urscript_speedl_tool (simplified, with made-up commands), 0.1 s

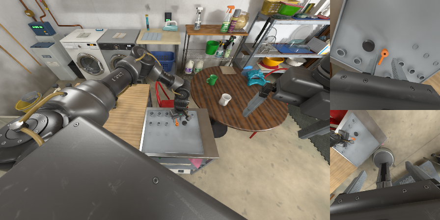R 265 230 138, 0 100 0, 87 0 -50, 110. L 88 666 411, 0 100 0, -94 0 -35, 39. Base. Head 30 53. Camera 1589, 0 80 60, 100 0 0

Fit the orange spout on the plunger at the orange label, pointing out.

right: speedl(in_tool([0.000, 0.000, 0.000, 0.00, 0.00, 0.00]), a=5)
right: rq_move(0)
left: speedl(in_tool([0.004, -0.007, 0.056, 0.00, 0.00, 0.00]), a=5)
left: rq_move(165)
set_base([0.000, 0.000, 0.00])
set_head([0.00, 0.00])
